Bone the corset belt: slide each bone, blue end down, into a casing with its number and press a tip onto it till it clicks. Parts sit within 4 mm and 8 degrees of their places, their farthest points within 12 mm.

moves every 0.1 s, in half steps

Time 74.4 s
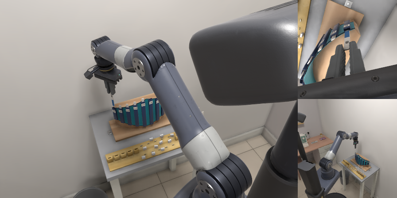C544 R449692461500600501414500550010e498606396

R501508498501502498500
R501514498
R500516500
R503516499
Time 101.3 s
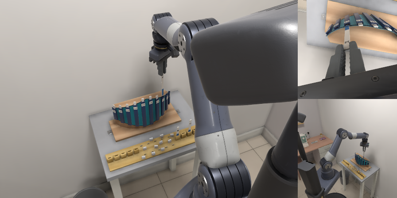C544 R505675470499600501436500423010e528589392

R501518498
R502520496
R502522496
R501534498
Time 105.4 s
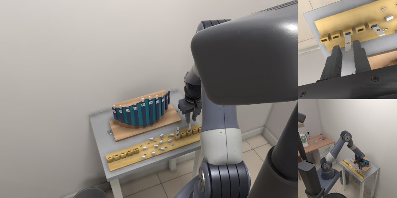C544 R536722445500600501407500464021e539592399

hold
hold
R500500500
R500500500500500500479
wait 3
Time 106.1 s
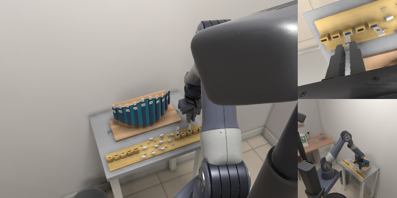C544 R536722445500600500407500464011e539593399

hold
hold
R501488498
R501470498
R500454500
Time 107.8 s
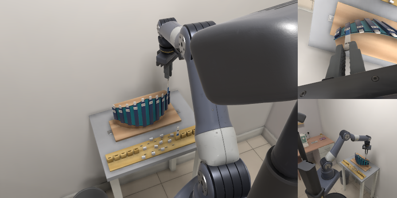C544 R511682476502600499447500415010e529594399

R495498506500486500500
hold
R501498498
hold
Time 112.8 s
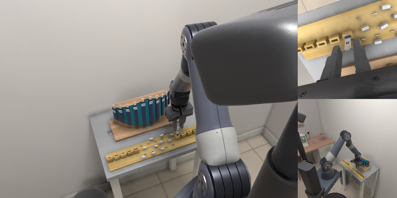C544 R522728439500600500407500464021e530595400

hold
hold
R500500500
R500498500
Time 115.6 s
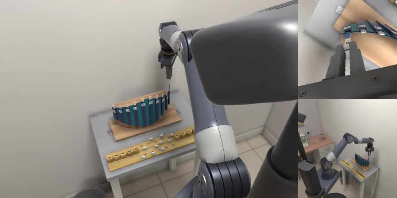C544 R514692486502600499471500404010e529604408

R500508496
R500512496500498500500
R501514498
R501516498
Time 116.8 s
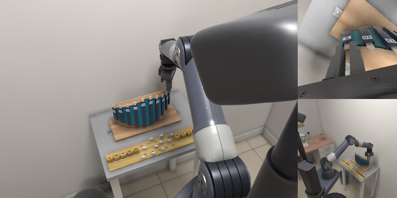C544 R514711486502600499472500404010e528611413

R501520498
hold
hold
hold
R502502496500500500514
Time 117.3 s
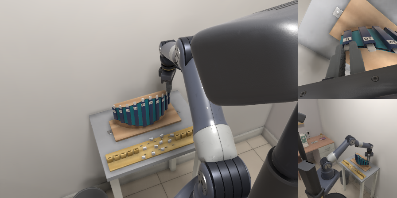C544 R514712486502600500472500404010e528612414

R502498496
R501496498
hold
hold
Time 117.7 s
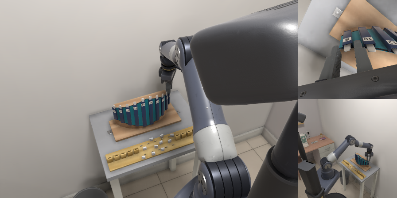C544 R514712486502600499472500404024e528612414

R501496498
R501486498
R502470496500502500500
R506442489500506500500
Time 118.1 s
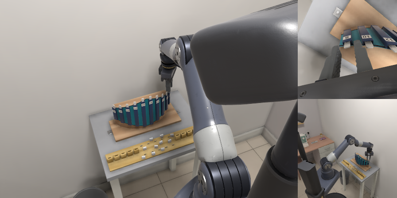C544 R514708485502600499470500404024e528610413

R509418478500512500500
R509408457500518500500
R506418437500522500500
R501442417500522500500
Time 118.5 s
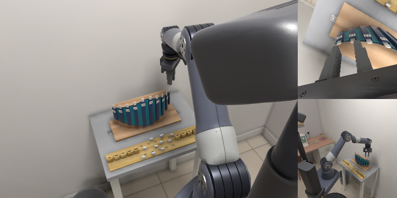C544 R516690475502600500457500410024e530597402

R498472404500522500500
R495504401500522500500
R493530401500522500500
R493554410499522502500
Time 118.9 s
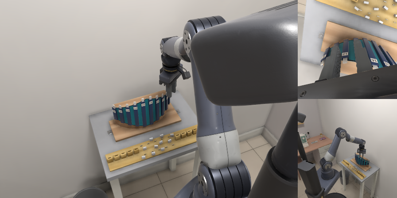C544 R514693454502600500443501418024e530586388

R492568424499522502500
R494580438500522500500
R495588445500522500500
R496592455500522500500
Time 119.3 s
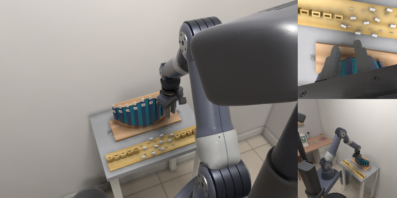C544 R513711441501600500430500428024e528586389

R496596464500524500500
R496602473499524502500
R499600481501522503500
R499586488502522501500
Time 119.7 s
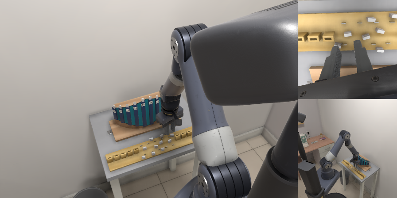C544 R512733436500600499419500442024e524596400

R498572495502520501500
R499552497500514500500
R501538498500510500500
R501526498
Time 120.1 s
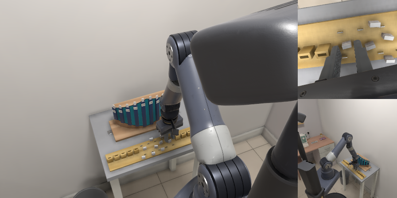C544 R512744435500600500413500450024e521605407

R501520498
R500510500
hold
hold
R503500499
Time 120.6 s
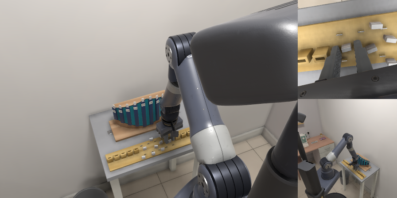C544 R512746435500600500413500450024e521607409

R503500499500500500476
hold
hold
hold
hold
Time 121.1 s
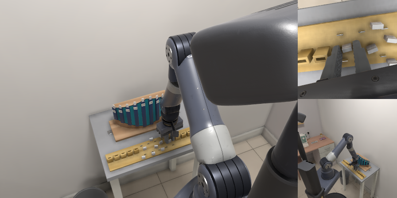C544 R512746435500600500413500450017e521607409

hold
hold
hold
R501496498
R500484500
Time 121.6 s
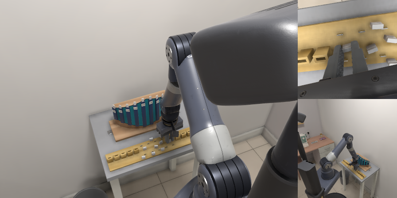C544 R512746435500600500413500450016e521607409

R500466504500498500500
R503444520500490500500
R508426540500480500500
R509422557500474500500
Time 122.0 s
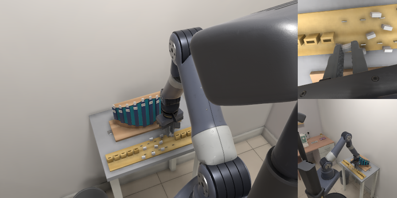C544 R513734440500600500417500444016e524600404

R509424565500472500500
R508430572500472500500
R508432576500472500500
R509436577500470500500
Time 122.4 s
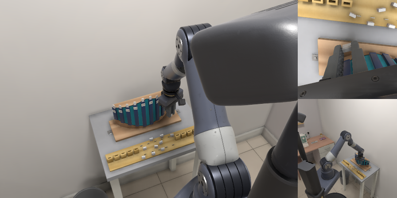C544 R514719455500600500431500428016e528597401

R508438581502470501500
R505444581502472501500
R504448583500472500500
R500458581500470500500
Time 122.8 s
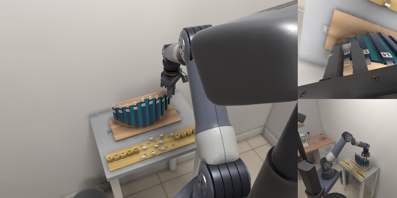C544 R515706474500600500449500414016e529600405

R496474572500472500500
R493492553502472501500
R492506528502472501500
R495506509
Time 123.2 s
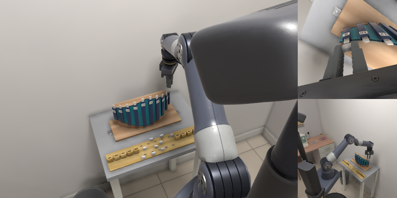C544 R514704485500600500469500405016e529607411

hold
R501498498500498500500
hold
hold
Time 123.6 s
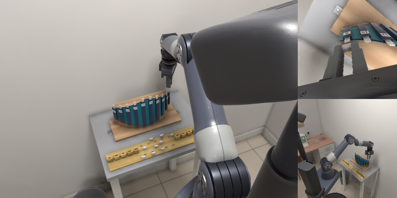C544 R514704486500600499471499404016e529608411

R501506498503502499500
R501512498
R501516498
R501516498
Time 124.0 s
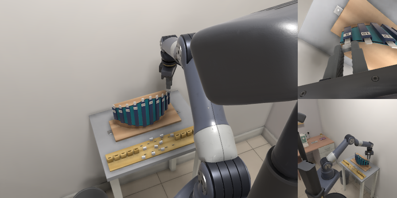C544 R514707486500600501471501404016e528609412

R501516498
R501516498
R501518498
R501516498
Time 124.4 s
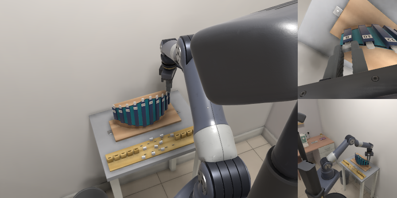C544 R514710486500600501471501404016e528610413

R499512497
hold
hold
hold
R501504498500500500510
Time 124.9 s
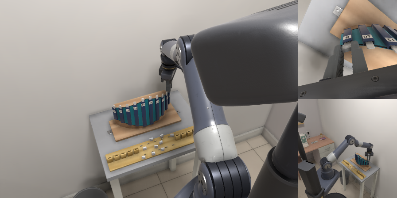C544 R514710486500600501471501404016e528610413

R501498498500500500509
hold
R501496498
hold
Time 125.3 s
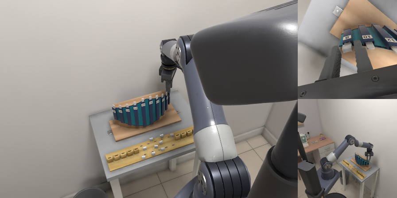C544 R514710486500600501471501404025e528610413

R501496498
R501486498
R502474496
R506448485500510500500
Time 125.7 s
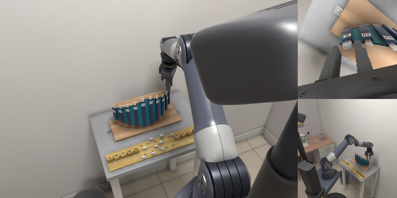C544 R514707485500600501470501405025e528609412

R508430468500520500500
R500450444500526500500
R493490422500532500500
R485528416500534500500
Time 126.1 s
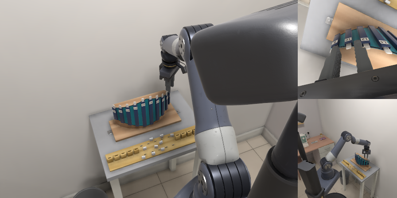C544 R514700472500600501450501413025e529597403

R483552417499534502500
R482568423497534501500
R482572430498534499500
R482578434500534500500
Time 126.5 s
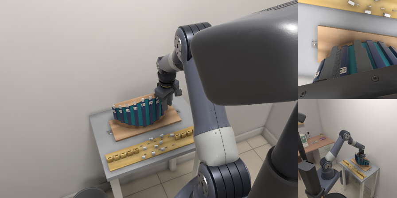C544 R510715456501600500430501429025e526595399

R480582438500534500500
R480586442500536500500
R478586450500534500500
R483578464499534502500
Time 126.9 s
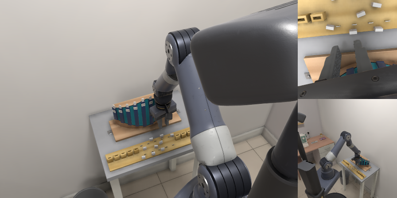C544 R506731446501600500415501447025e520601403

R484568478499532502500
R491552491500524500500
R496534498502514501500
R500524500
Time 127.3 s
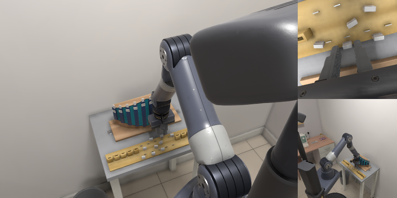C544 R503744443500600500407500464025e517608408

R500518500
R501512498500500500500
hold
R500498500
hold
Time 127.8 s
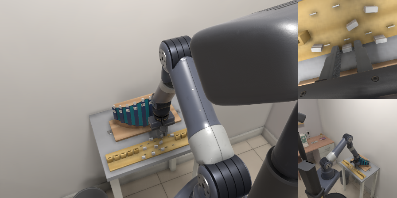C544 R503746443500600500407500464025e516610410

hold
hold
R501498498500500500475
hold
hold
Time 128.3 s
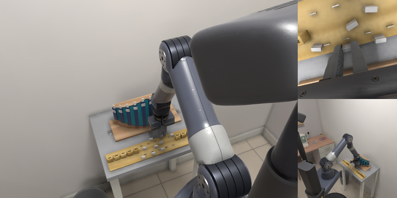C544 R503746443500600500407500464016e516610410

hold
R503490499
R504472497
R505446498500494500500
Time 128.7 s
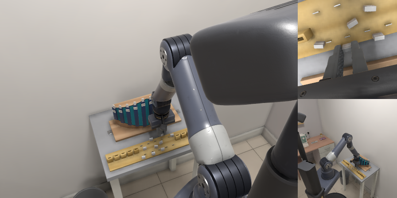C544 R504742443500600500407500463016e517608408

R509418505500482500500
R515404515500474500500
R518400530498470499500
R519404546498468499500
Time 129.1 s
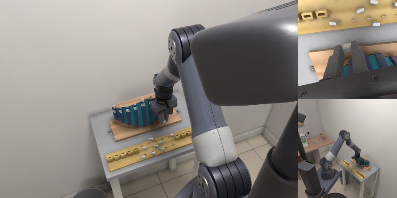C544 R507721448500600500416500446016e522597400

R520412558500468500500
R521422567500470500500
R519428580500468500500
R515440584500468500500
